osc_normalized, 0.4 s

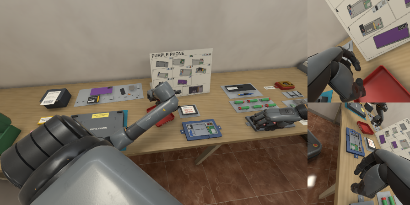R 650 -221 100, 0 -1 -100, -24 97 -1, 21, tips 17 28 124, 25 66 125, 6 66 125, -14 66 121. L 500 314 64, -2 3 -100, -50 -87 -1, 8, tips 18 -29 108, 25 -64 109, 6 -44 75, -13 -40 67. Base. Head 36 49. Camera 113 46 606, 53 38 -76, 59 -81 0

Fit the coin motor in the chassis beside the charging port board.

[0.000, 0.000, 0.000, 0.000, 0.000, 0.000, 0.56, 0.000, 0.000, 0.000, 0.000, 0.000, 0.000, 0.000, 0.000, 0.000, 0.000, 0.000, 0.000, 0.009, 0.606, -0.058, -0.025, -0.024, 0.102, 0.84, 0.000, 0.000, 0.000, 0.000, 0.000, 0.000, 0.000, 0.000, 0.000, 0.000, 0.000, 0.000, 0.000, 0.000, 0.000, 0.000, 0.000]
